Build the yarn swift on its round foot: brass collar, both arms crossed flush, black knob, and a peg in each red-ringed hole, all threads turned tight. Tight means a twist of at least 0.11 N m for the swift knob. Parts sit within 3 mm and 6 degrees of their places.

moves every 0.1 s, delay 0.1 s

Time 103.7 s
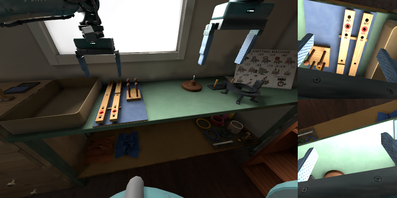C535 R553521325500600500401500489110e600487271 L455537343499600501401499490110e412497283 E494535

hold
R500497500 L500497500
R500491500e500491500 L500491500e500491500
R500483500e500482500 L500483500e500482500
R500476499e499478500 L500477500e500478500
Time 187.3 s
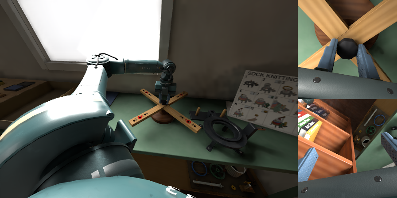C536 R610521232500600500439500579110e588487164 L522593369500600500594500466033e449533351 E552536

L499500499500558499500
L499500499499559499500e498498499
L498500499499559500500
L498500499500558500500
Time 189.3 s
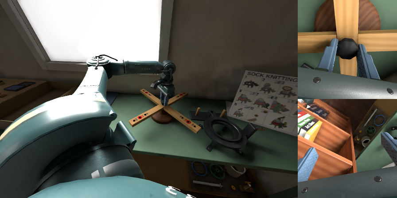C536 R610521232500600500439500579110e589487164 L522594369500600500462499593033e449534351 E552536

L499500499499488500510
L499500499499474500509
L500500500500460500500
L501500500500450500500
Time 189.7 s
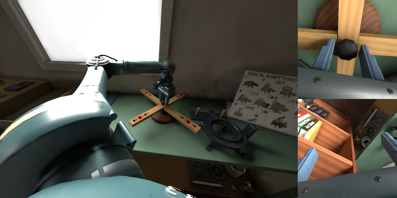C536 R610521232500600500439500579110e589487164 L522594369500600500439500580042e449535351 E552536

L500500500500445501500e502497500
L500500500500444501500
L501499500500444500500
L500500500500444500500
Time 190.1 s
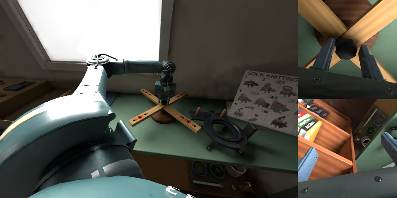C536 R610520232500600500439500579110e588487164 L522593369500600500400500510042e449534351 E552536

L500500500500444500500e500499500
L500500500500444500500
L500500500500444500500
L500500500499444500500e501498500
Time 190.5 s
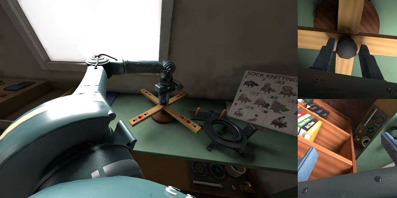C536 R610521232500600500439500579110e589487164 L522594369500600500420500440042e449534351 E552536

L500500500499444500500
L500500500500444501500
L500500500500444501500
L500500500500444500500e501498500
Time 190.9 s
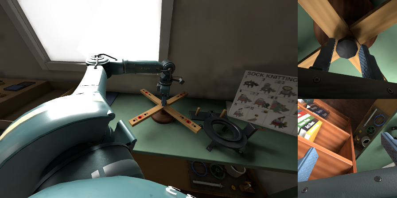C536 R610521232500600500439500579110e589487164 L522594369500600500492500400042e449534351 E552536

L500500500500444500500
L500500500500448501495
L500500500500468501500
L500500500500489500495
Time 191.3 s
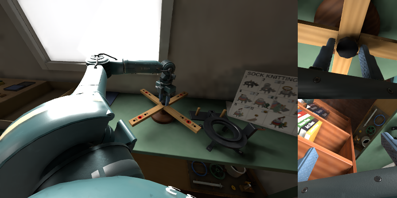C536 R610521232500600500439500579110e589487164 L522594369500600500567500426040e449533351 E552536

L500500500500498500495
L500500500500500500495
hold
hold
L500500500500500500495
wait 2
L500500500500522500500
